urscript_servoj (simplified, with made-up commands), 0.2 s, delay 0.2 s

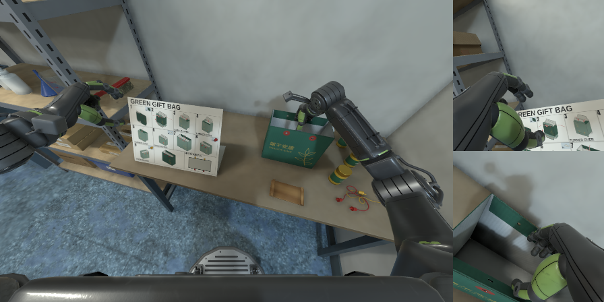R joints 55 41 -40 91 35 -88 45, 594 -304 965, -2 0 -100, 95 -30 -1, 62, tips 18 12 123, 22 101 125, 4 77 124, -13 82 122, -30 94 108. L joints 58 100 -52 140 28 -34 94, 449 293 1153, 64 -33 -70, -77 -17 -62, 58, tips 15 -10 124, 24 -83 126, 6 -83 125, -10 -41 66, -22 -39 59. Torso joints 426. Base. Head 0 50. Camera 99 1 1391, 64 0 -77, 0 -100 0
right: servoj([0.9612, 0.7163, -0.6955, 1.5835, 0.6134, -1.5441, 0.7776])
right: rq_move(90)
right: set_thumb([0.018, 0.012, 0.123])
right: set_index([0.022, 0.101, 0.125])
right: set_middle([0.004, 0.077, 0.124])
right: set_ring([-0.013, 0.082, 0.122])
right: set_little([-0.030, 0.094, 0.108])
left: servoj([1.0205, 1.7372, -0.9075, 2.4429, 0.4953, -0.6020, 1.6458])
left: rq_move(101)
left: set_thumb([0.015, -0.010, 0.124])
left: set_index([0.024, -0.083, 0.126])
left: set_middle([0.006, -0.083, 0.125])
left: set_ring([-0.010, -0.041, 0.066])
left: set_little([-0.022, -0.039, 0.059])
set_torso([0.426])
set_base([0.000, 0.000, 0.0000])
set_head([-0.0012, 0.8713])

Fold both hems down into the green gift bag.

right: servoj([1.0039, 0.7144, -0.6826, 1.5935, 0.6288, -1.5907, 0.7668])
right: rq_move(83)
right: set_thumb([0.018, 0.012, 0.122])
right: set_index([0.022, 0.105, 0.124])
right: set_ring([-0.013, 0.082, 0.121])
right: set_little([-0.030, 0.094, 0.107])
left: set_thumb([0.015, -0.010, 0.125])
left: set_index([0.023, -0.082, 0.125])
left: set_middle([0.006, -0.082, 0.125])
left: set_ring([-0.010, -0.041, 0.065])
set_head([0.0003, 0.8707])
